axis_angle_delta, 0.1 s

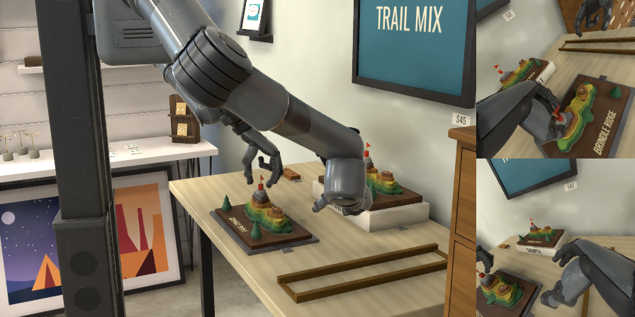R 435 -146 135, -31 71 -63, 93 37 -4, 64, tips 17 6 124, 27 87 125, 6 87 125, -13 41 66. L 314 120 113, -16 -9 -98, -96 25 13, 33, tips 17 -22 123, 26 -72 125, 6 -71 124, -13 -41 65. Base. Camera 111 -1261 566, 10 96 -27, 99 -11 -3

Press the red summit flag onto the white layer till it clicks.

right position: 0.0 0.0 0.0; gripper: 6.4; thumb: 0.0 0.0 0.0; index: 0.0 0.0 0.0; middle: 0.0 0.0 0.0; ring: 0.0 0.0 0.0
left position: 0.0 0.0 0.1; gripper: 3.2; thumb: 0.0 -0.1 0.1; index: 0.0 0.1 0.0; middle: 0.0 0.0 0.0; ring: 0.0 0.0 0.0
base: 0.0 0.0 0.0
